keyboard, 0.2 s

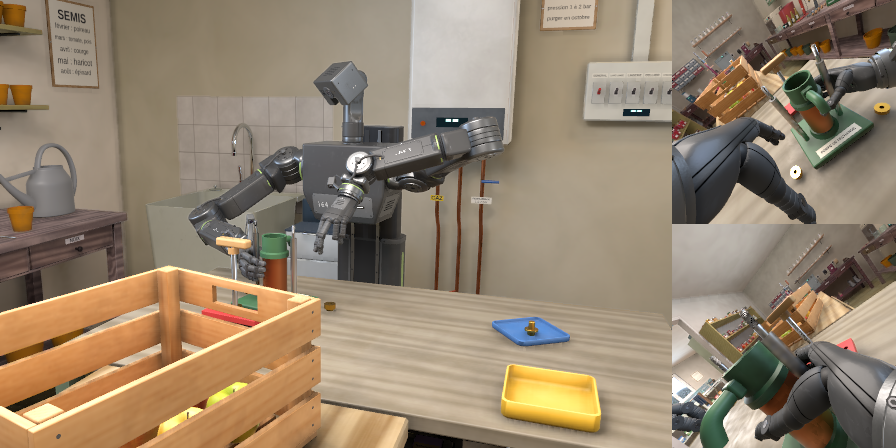R -145 352 1319, 88 7 -47, -47 0 -88, 74, tips 13 -4 104, 18 83 105, 3 83 105, -10 84 102, -24 84 88. L -13 322 1361, -9 99 5, 51 1 86, 81, tips 12 10 103, 20 -88 105, 6 -90 105, -8 -34 55, -18 -33 50. Base. Camera 1302, 0 20 98, 100 -1 0

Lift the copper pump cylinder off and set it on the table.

R> x9 thumb 0 5 0 index 0 -5 0 middle 0 -6 0 ring 0 -4 0 little 0 -3 2
